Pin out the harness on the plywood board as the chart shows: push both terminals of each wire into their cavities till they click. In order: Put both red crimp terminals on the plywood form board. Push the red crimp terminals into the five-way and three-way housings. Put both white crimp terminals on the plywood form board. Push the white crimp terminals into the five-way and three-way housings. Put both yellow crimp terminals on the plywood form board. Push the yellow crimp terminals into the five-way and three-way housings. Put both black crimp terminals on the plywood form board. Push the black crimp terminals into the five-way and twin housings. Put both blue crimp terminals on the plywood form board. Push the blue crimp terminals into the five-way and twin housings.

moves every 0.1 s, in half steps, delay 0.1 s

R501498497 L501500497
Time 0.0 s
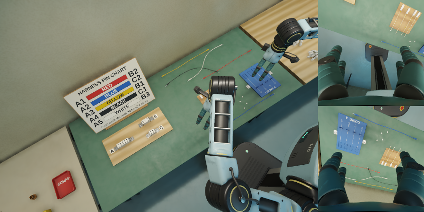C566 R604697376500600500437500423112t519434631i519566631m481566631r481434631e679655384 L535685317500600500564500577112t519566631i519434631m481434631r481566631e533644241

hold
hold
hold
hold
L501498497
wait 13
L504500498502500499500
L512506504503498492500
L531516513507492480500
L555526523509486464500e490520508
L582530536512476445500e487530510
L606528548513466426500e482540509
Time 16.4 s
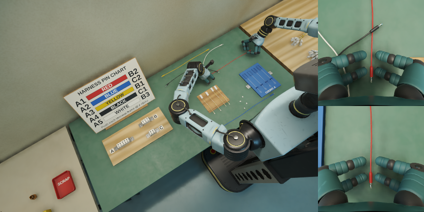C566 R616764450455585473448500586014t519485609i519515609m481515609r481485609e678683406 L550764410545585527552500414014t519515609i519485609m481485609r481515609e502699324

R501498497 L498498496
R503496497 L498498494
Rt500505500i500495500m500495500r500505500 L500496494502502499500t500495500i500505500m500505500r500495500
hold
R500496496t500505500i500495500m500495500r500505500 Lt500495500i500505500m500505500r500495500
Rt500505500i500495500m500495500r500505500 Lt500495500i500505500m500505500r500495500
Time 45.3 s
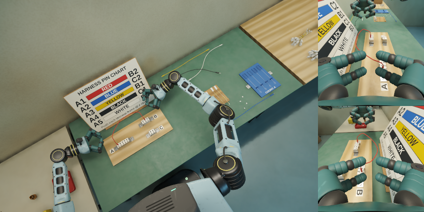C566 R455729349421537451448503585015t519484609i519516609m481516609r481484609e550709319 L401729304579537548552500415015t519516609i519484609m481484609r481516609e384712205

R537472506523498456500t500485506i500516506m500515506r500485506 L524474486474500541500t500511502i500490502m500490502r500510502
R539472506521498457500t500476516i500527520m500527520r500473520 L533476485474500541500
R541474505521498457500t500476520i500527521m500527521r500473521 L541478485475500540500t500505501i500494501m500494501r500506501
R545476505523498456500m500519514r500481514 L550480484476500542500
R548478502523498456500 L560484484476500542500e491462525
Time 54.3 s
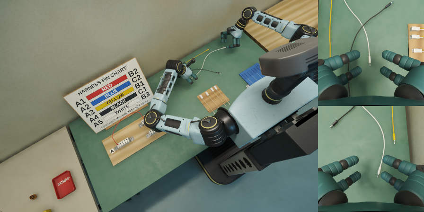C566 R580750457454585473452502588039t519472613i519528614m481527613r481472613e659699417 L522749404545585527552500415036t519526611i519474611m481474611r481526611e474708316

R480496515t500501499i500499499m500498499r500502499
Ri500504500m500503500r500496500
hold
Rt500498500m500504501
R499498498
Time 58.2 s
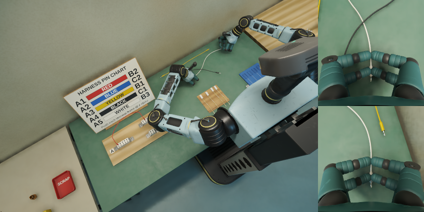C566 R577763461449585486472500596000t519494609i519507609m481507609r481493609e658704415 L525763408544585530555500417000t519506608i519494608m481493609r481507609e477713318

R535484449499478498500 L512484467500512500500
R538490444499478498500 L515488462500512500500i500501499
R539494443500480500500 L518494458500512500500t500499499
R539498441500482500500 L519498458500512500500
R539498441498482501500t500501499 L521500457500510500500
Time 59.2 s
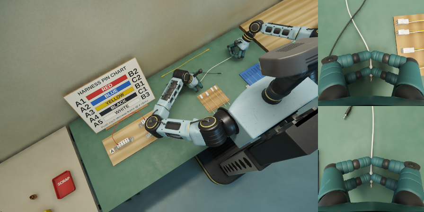C566 R591760440454585474450499586000t519494609i519507609m481507609r481493609e674697408 L532760393548585523543501410000t519506609i519493608m481493609r481507609e474712311

R538496439498482501500t500501499 L521496457499510498500
R536492440498482501500 L519492458500510500500
R537488442498482501500 L520488459500510500500
R536484444499480498500 L517486463498512501500
R536482444499476498500i500499499 L515482468498514501500
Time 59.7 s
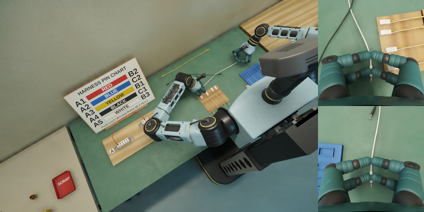C566 R598759429457585469440499580000t519494609i519507609m481507609r481493609e681691404 L536759385549585520537501407000t519506609i519493608m481493609r481507609e473712307

R534478445499472498500t500501499 L511480474500516500500
R533466448 L514466471
R530454451498486501500 L518454465e489478494
R526442453 L523442460
R523440456 L522442459
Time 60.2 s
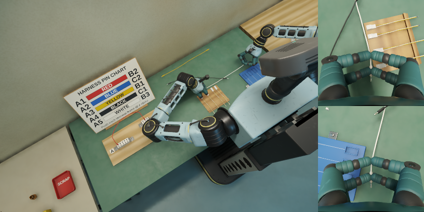C566 R605753419462585464430499571000t519494609i519507609m481507609r481493609e686684399 L539753379551585516530501405000t519506609i519493608m481493609r481507609e472710305

R517454467 L518456469
L510474481
hold
R501496497
hold
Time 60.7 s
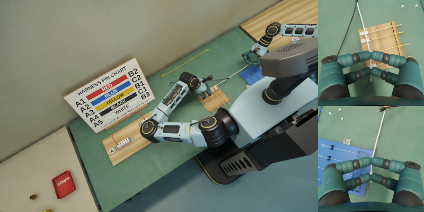C566 R607747415463585463429500571000t519494609i519507609m481507609r481493609e689677395 L542746375551585516530501405000t519506609i519493608m481493609r481507609e470707304

hold
hold
hold
hold
hold
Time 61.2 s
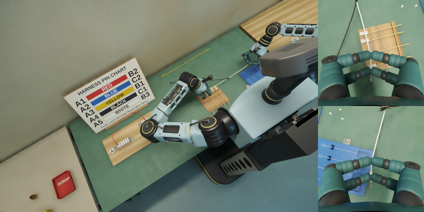C566 R608747415463585462429500570000t519494609i519507609m481507609r481493609e689677395 L542746375551585516530500404000t519506609i519493608m481493609r481507609e470707304

hold
hold
hold
hold
Ri500498499
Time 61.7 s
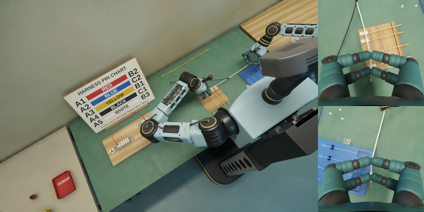C566 R608747415463585462429500570000t519494609i519507609m481507609r481493609e689677395 L542746375551585516530500404000t519506609i519493608m481493609r481507609e470707304

hold
hold
hold
hold
hold
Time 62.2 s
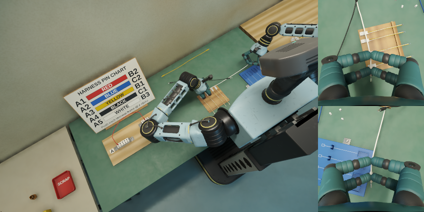C566 R608747415463585462429500570000t519494609i519507609m481507609r481493609e689677395 L542746375551585516530500404000t519506609i519493608m481493609r481507609e470707304

hold
hold
hold
hold
hold
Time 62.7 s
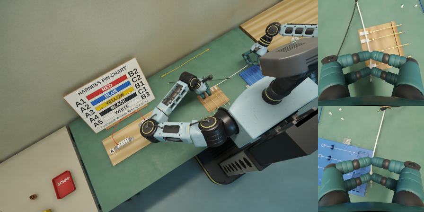C566 R608747415463585462429500570000t519494609i519507609m481507609r481493609e689677395 L542746375551585516530500404000t519506609i519493608m481493609r481507609e470707304

hold
hold
hold
hold
hold
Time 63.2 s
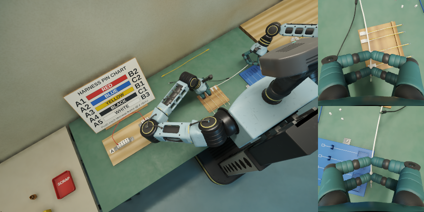C566 R608747415463585462429500570000t519494609i519507609m481507609r481493609e689677395 L542746375551585516530500404000t519506609i519493608m481493609r481507609e470707304

hold
Ri500499499
hold
hold
hold
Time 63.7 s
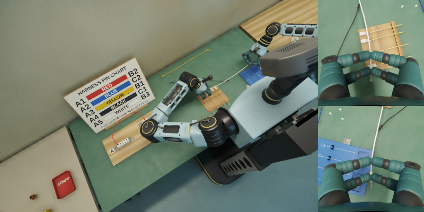C566 R608747415463585462429500570000t519494609i519507609m481507609r481493609e689677395 L542746375551585516530500404000t519506609i519493608m481493609r481507609e470707304

R485486491 L485486491500502500500
R470474484 L469474482
R448454474500498500500 L447456472
R431442463500496500500 L433442463500502500500
R421432459 L422434458
